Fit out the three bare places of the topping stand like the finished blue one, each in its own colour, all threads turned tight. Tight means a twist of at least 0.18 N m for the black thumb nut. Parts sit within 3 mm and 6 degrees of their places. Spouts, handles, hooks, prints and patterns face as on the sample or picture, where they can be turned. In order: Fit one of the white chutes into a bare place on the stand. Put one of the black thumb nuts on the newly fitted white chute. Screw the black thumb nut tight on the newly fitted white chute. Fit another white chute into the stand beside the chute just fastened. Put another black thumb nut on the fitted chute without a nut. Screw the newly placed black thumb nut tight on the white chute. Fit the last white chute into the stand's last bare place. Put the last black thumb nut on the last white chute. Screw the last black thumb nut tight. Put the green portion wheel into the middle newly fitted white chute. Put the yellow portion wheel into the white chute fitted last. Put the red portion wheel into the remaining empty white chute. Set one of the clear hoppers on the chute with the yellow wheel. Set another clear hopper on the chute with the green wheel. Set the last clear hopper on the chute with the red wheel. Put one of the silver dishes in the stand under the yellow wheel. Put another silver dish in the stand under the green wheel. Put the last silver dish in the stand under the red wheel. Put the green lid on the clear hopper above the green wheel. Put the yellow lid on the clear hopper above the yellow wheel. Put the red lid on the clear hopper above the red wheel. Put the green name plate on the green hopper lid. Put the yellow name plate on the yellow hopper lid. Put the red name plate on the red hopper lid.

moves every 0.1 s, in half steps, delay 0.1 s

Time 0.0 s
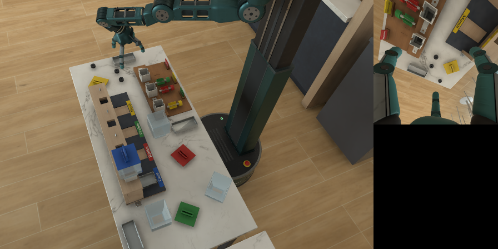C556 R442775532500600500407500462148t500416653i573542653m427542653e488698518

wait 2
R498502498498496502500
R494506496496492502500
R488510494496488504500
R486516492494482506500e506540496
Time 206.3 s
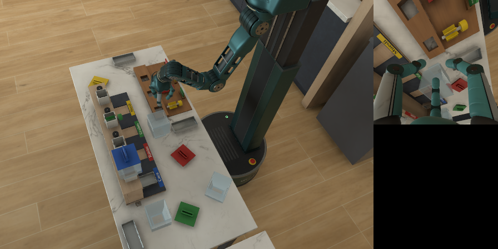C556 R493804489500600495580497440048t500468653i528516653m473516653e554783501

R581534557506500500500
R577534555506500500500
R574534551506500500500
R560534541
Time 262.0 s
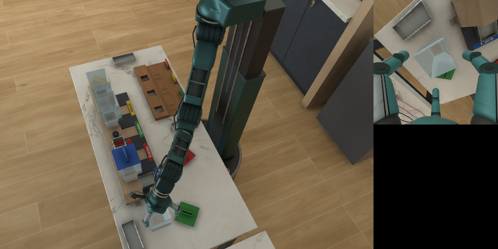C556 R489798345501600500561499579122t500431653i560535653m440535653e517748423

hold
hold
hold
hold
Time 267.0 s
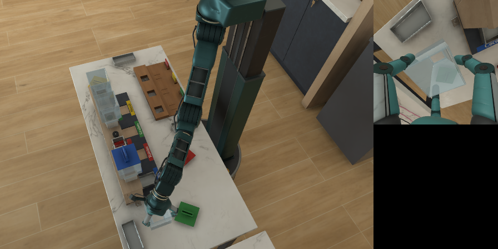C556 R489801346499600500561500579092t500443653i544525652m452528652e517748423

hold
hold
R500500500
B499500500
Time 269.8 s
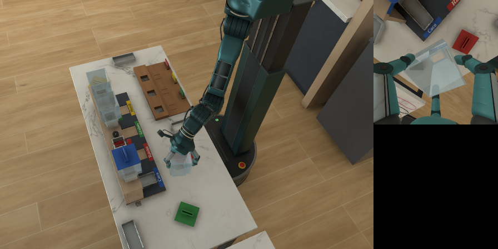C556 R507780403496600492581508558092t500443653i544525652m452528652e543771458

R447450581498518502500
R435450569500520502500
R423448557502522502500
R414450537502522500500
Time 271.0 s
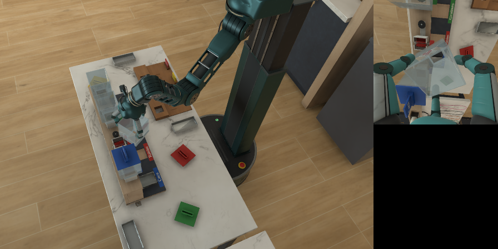C556 R459756417498600500599501485092t500443653i544525652m452528652e511742450

R432480495502554498500
R444498497500548500500
R458518498500542502500
R476532500500536502500
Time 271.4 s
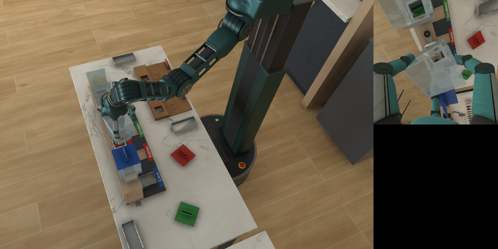C556 R447755416500600501587500451092t500443653i544525652m452528652e504727448

R488534498500528502500
R498528498500516500500
R500520500
R502510500
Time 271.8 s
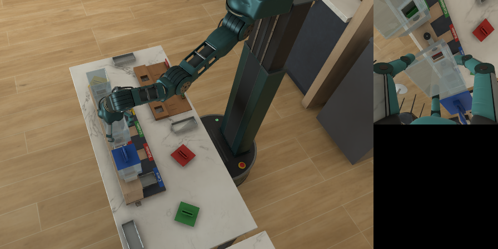C556 R445761416500600501579501439092t500443653i544525652m452528652e504725448

hold
hold
R500504500
R498508500
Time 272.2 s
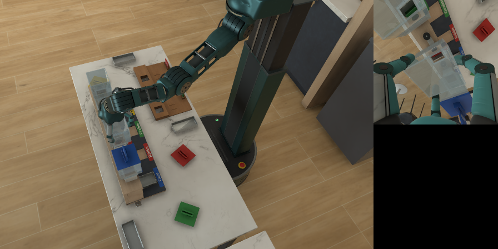C556 R445763416500600501580501440092t500443653i544525652m452528652e504726448

R498508500
R498506502498498502500
hold
hold
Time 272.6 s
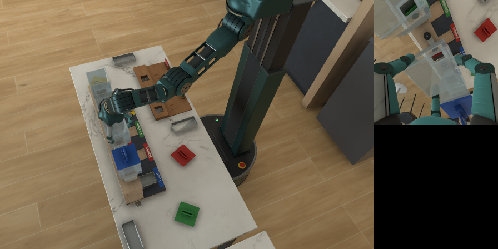C556 R445764416499600500580501440092t500443653i544525652m452528652e504728448

R500498500
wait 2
R500500500
R500500498502502498500
R500504498
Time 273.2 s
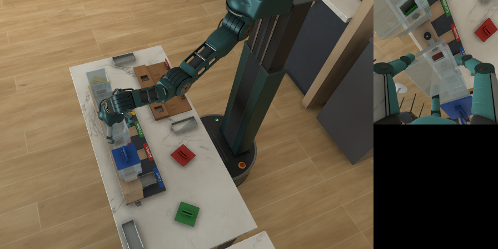C556 R445764416500600501580501440092t500443653i544525652m452528652e504727448

R500506500
R500512502
R500512500
hold
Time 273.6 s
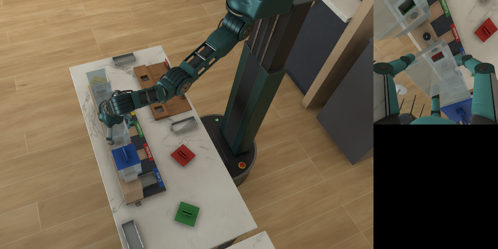C556 R444766416500600501580501440092t500443653i544525652m452528652e504727448

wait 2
Rt500510499i489494499m513493499
Rt500502500i498499500m502499500
Rt500499500i501500500m499500500
Rt500499500i501501500m499501500
Rt500498500i502501500m499501500
Rt500498500i502501500m498501500
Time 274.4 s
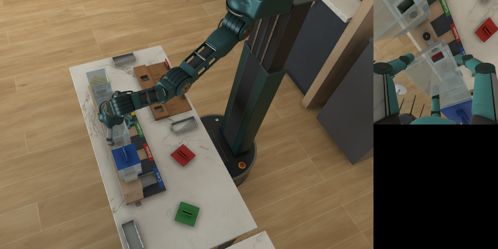C556 R444767415500600501580501440096t500441652i545526652m450529652e504727448

Rt500493500i509505500m494504500
Rt500491500i511507500m492504500
Rt500495500
Rm497502500
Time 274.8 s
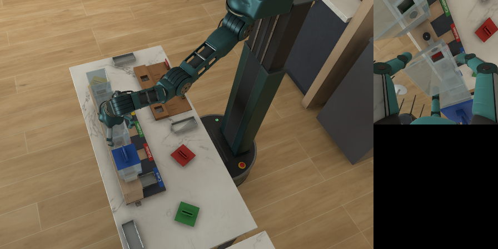C556 R445766415500600501580501440113t500433653i554531653m444532653e504727448

hold
hold
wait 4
R500488500
R500476500
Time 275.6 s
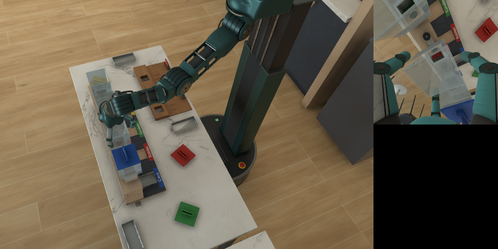C556 R444765415500600501580501440116t500434653i557533652m442533653e504727448

R500464500
R502458502
R500462502
R500472500
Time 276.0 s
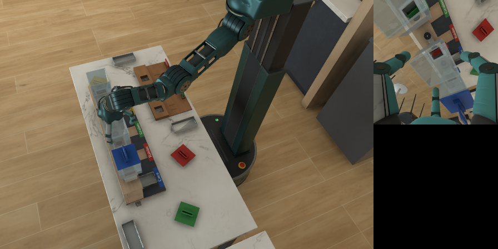C556 R445757416500600501580501440116t500434653i557533652m442533653e503723447

R500486500
hold
hold
hold
R500482504498490504500t500508500i495497500m505497500
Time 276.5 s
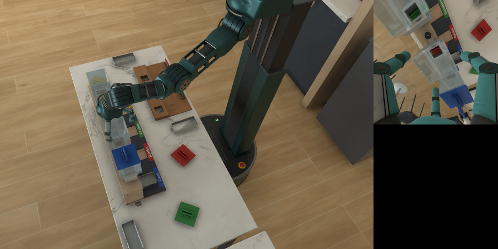C556 R445756416500600501580501440116t500434653i557533652m442533653e503721447

R500466514496480506500t500514500i490494500m509495500
R500460538494470508500t500513500i490494500m510494500
R501466566496462512500t500507500i490494500m510494500
R501482592498454514500i490494500m510494500
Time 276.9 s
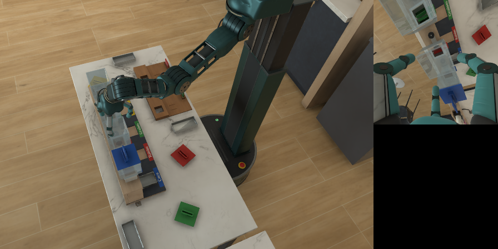C556 R444749421495600497589503454094t500446653i548528652m451528653e503732452

R501494606500448514500t500502500i490494500m510494500
R499498612502448514500t500504500i490494500m510494500
R499500614502456514500t500508500i490494500m510494500
R501504612502480510500t500512500i490494500m510494500
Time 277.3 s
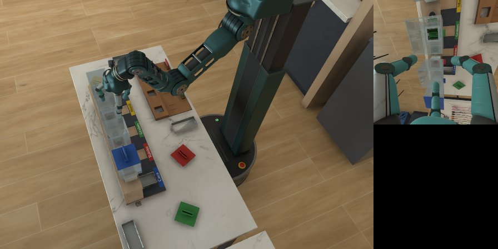C556 R444748443485599494598514488074t500450653i537521653m462522653e502749468

R501510610500504506500t500512500i489494500m511494500
R499518606498518504500t500512500i489494500m511494500
R499524608498522502500t500513500i489494500m511494500
R499528606500522502500t500513500i494496500m510494500
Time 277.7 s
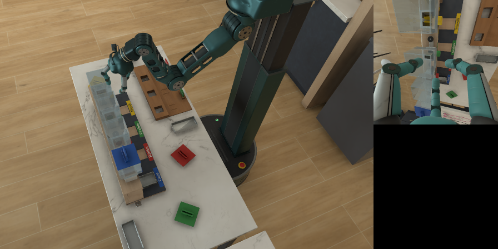C556 R444751466480598493597519486045t500464653i524514653m475515653e501757481

R499532606500520502500t500513500i495497500m505497500
R499538604500520500500t500502499i497498499m503498499
R499542600498522498500t500506497i490494496m509495496
R499548598498524498500t500501500i499500500m501499500
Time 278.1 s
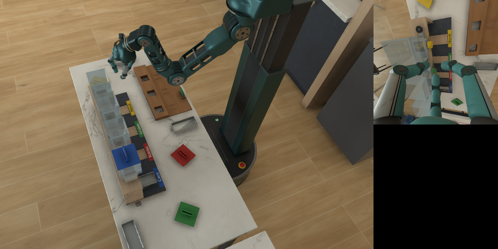C556 R444758489479598496594519471027t500476652i518510652m482510652e504764495

R499552596498524496500t500508498i494497497m507496497
R499556594498524496500t500511497i490494495m510494495
R499558594498526496500t500500501i502501501m497502501
R499560594496526494500t500499501i501500501m499501501
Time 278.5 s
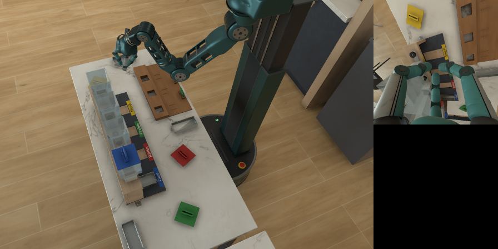C556 R444771512481598497586515452007t500486650i509505648m491505648e510769505

R499560592496526494500t500495503i508505504m492505504
R499560592496526492500t500498501
R497560592494526492500
R499562592494526494500
